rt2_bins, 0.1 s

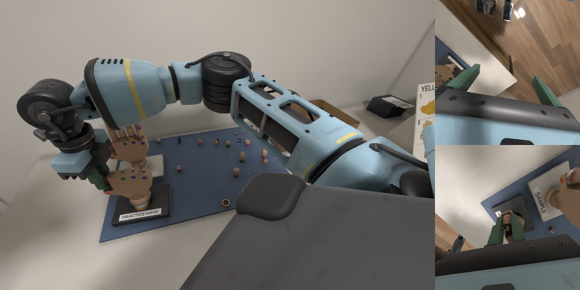R 569 -116 138, 0 0 -100, 59 -80 0, 16. L 322 173 367, 0 0 -100, 0 100 0, 110. Base. Head -52 40. Camera 176 -67 488, 47 -61 -64, -79 -61 0

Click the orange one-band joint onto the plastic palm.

0 128 128 127 128 128 128 255 128 128 128 128 128 128 0 128 128 128 128 128
